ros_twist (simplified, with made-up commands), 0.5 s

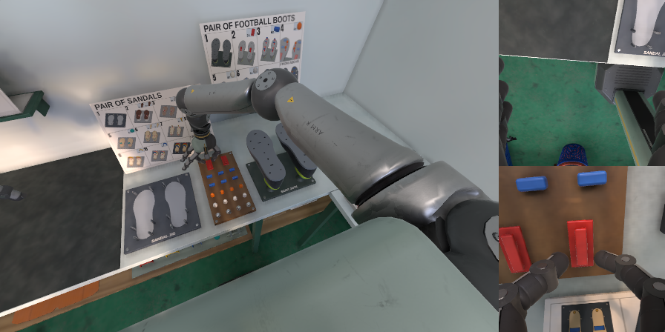R 654 -38 39, 0 3 -100, 1 100 3, 22, tips 0 -21 145, 23 102 129, 0 19 146, -23 102 129. L 453 425 333, 0 0 -100, 0 -100 0, 126, tips 0 76 145, 23 -74 147, 0 -74 147, -23 -74 147. Base. Head -21 53. Camera 125 -24 660, 56 -22 -80, -36 -93 0

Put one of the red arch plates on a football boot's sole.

right_twist: {linear: {x: -0.001, y: 0.003, z: -0.038}, angular: {x: 0.00, y: 0.00, z: 0.00}}
right_gripper: {position: 0.022}
right_thumb: {thumb_x: 0.000, thumb_y: 0.000, thumb_z: 0.000}
right_index: {index_x: 0.000, index_y: 0.000, index_z: 0.000}
right_middle: {middle_x: 0.000, middle_y: 0.000, middle_z: 0.000}
right_ring: {ring_x: 0.000, ring_y: 0.000, ring_z: 0.000}
left_twist: {linear: {x: 0.000, y: 0.000, z: 0.000}, angular: {x: 0.00, y: 0.00, z: 0.00}}
left_gripper: {position: 0.126}
left_thumb: {thumb_x: 0.000, thumb_y: 0.000, thumb_z: 0.000}
left_index: {index_x: 0.000, index_y: 0.000, index_z: 0.000}
left_middle: {middle_x: 0.000, middle_y: 0.000, middle_z: 0.000}
left_ring: {ring_x: 0.000, ring_y: 0.000, ring_z: 0.000}
cmd_vel: {linear: {x: 0.000, y: 0.000}, angular: {z: 0.000}}
head: {pan: 0.00, tilt: 0.00}
